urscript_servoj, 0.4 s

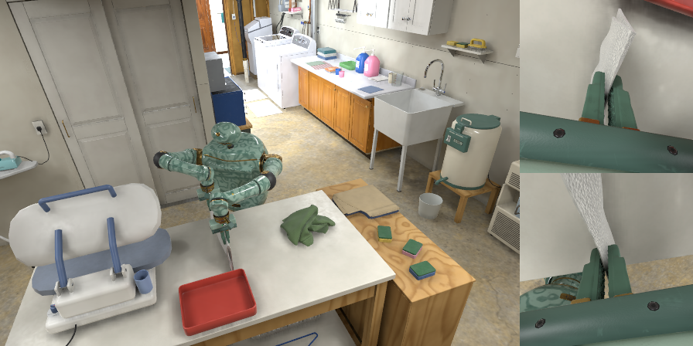R joints 130 12 -99 97 -97 102 -167, 452 3 140, 0 -1 -100, 61 -79 0, 6. L joints 120 16 -100 50 141 -116 110, 667 178 140, 4 4 -100, 62 -79 0, 6. Torso joints 216. Base. Camera 1676 755 1162, -80 -31 -51, -31 95 -8
servoj([2.2646, 0.2068, -1.7217, 1.7004, -1.6859, 1.7786, -2.9127]) # right
rq_move(240) # right
servoj([2.0914, 0.2877, -1.7523, 0.8732, 2.4600, -2.0232, 1.9116]) # left
rq_move(240) # left
set_torso([0.216])
set_base([0.000, 0.000, 0.0000])

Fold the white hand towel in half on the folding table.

servoj([2.2680, 0.2078, -1.7208, 1.7003, -1.6839, 1.7825, -2.9160]) # right
rq_move(238) # right
servoj([2.0943, 0.2854, -1.7533, 0.8712, 2.4646, -2.0275, 1.9175]) # left
rq_move(239) # left
set_base([0.000, 0.000, -0.0001])
